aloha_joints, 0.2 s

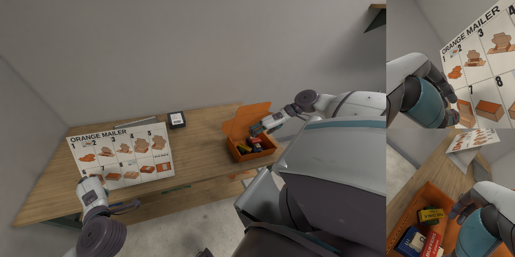R joints 106 129 -110 111 121 -56 -95, 239 -680 982, 20 -13 -97, 55 84 0, 75, tips 21 10 153, 30 106 155, 6 105 155. L joints 40 44 -69 137 -33 -88 78, 535 92 982, 61 6 -79, -79 -7 -61, 13, tips 21 -42 153, 30 -75 154, 6 -75 154. Torso joints 543. Base. Head -42 45. Camera 123 -55 1524, 53 -47 -71, -67 -74 0
[0.694, 0.766, -1.211, 2.388, -0.584, -1.539, 1.367, 0.11, 0.021, -0.042, 0.153, 0.030, -0.075, 0.154, 0.006, -0.075, 0.154, 1.845, 2.250, -1.921, 1.937, 2.103, -0.982, -1.657, 0.63, 0.021, 0.010, 0.153, 0.030, 0.106, 0.155, 0.006, 0.105, 0.155, 0.543, 0.000, 0.000, 0.000, -0.732, 0.784]

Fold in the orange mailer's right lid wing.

[0.694, 0.765, -1.211, 2.387, -0.584, -1.539, 1.367, 0.11, 0.021, -0.041, 0.154, 0.030, -0.075, 0.154, 0.006, -0.075, 0.155, 1.840, 2.228, -1.924, 1.956, 2.094, -0.959, -1.631, 0.63, 0.021, 0.010, 0.153, 0.030, 0.106, 0.155, 0.006, 0.105, 0.155, 0.543, -0.005, -0.008, -0.009, -0.730, 0.784]
